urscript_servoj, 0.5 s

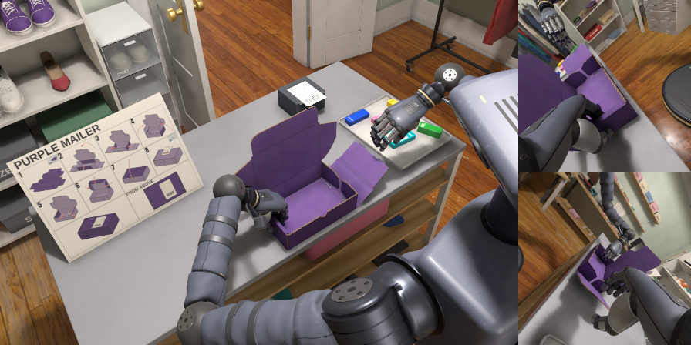R joints 33 51 -24 94 105 -79 -78, 512 -244 126, 23 27 -94, -10 96 25, 47, tips 15 16 124, 21 77 125, 4 77 126, -12 78 122, -28 80 109. L joints 46 38 -52 92 83 -74 -50, 508 134 32, 0 5 -100, -4 100 5, 4, tips 16 -40 122, 21 -58 124, 4 -59 124, -12 -59 120, -28 -58 109. Torso joints 738. Base. Camera -120 448 988, 62 -29 -73, -50 -86 -8
servoj([0.5828, 0.8905, -0.4168, 1.6372, 1.8296, -1.3797, -1.3684]) # right
rq_move(131) # right
set_thumb([0.015, 0.016, 0.124]) # right
set_index([0.021, 0.077, 0.125]) # right
set_middle([0.004, 0.077, 0.126]) # right
set_ring([-0.012, 0.078, 0.122]) # right
set_little([-0.028, 0.080, 0.109]) # right
servoj([0.8106, 0.6672, -0.9081, 1.6062, 1.4452, -1.2948, -0.8647]) # left
rq_move(245) # left
set_thumb([0.016, -0.040, 0.122]) # left
set_index([0.021, -0.058, 0.124]) # left
set_middle([0.004, -0.059, 0.124]) # left
set_ring([-0.012, -0.059, 0.120]) # left
set_little([-0.028, -0.058, 0.109]) # left
set_torso([0.738])
set_base([0.000, 0.000, 0.0000])

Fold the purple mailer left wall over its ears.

servoj([0.7097, 0.7913, -0.5087, 1.3008, 1.8752, -1.5862, -1.3851]) # right
rq_move(130) # right
set_index([0.020, 0.078, 0.125]) # right
set_middle([0.004, 0.078, 0.126]) # right
set_little([-0.027, 0.080, 0.109]) # right
servoj([0.8061, 0.6603, -0.9143, 1.5900, 1.4394, -1.2894, -0.8713]) # left
rq_move(254) # left
set_thumb([0.019, -0.068, 0.108]) # left
set_index([0.021, -0.045, 0.118]) # left
set_middle([0.005, -0.054, 0.122]) # left
set_ring([-0.012, -0.056, 0.119]) # left
set_little([-0.027, -0.057, 0.109]) # left
set_base([0.000, 0.000, 0.0002])
